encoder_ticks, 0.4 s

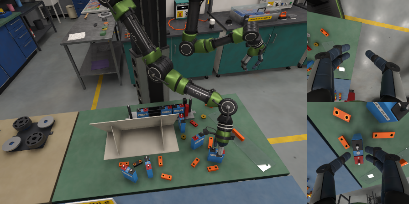R joints -29 27 55 -40 -72 -99, 603 -9 105, 0 0 -100, -74 67 0, 34, tips 0 -26 145, 12 25 146, -12 26 146. L joints 34 -12 130 -23 -85 -147, 336 446 264, 0 0 -100, 30 95 0, 37, tips 0 27 145, 12 -27 147, -12 -27 147. Torso joints 813. Base. Camera 876 -440 859, -67 29 -69, 46 88 -7
1719,2352,2673,1594,1234,922,34,0,-26,145,12,25,146,-12,26,146,2438,1914,3526,1783,1079,378,37,0,27,145,12,-27,147,-12,-27,147,813,0,0,2048

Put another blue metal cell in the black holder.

1718,2359,2627,1584,1265,951,21,0,-18,145,12,18,146,-12,20,146,2438,1914,3526,1783,1079,378,37,0,27,145,12,-27,147,-12,-26,147,813,0,0,2048
